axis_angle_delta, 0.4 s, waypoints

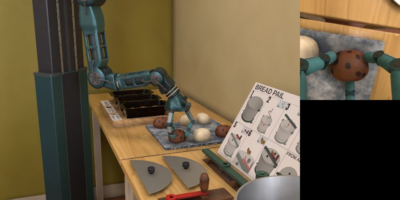R 450 51 47, 10 -11 -99, -90 -44 -4, 55, tips 0 -36 152, 31 18 152, -30 18 152. Base. Camera 1064 -1164 529, -51 83 -24, 86 52 -1

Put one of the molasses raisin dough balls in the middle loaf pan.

position: 0.1 0.0 3.7; gripper: 3.9; thumb: 0.0 0.2 -0.1; index: -0.3 -0.1 -0.1; middle: 0.3 -0.2 -0.1
base: 0.0 0.0 0.0
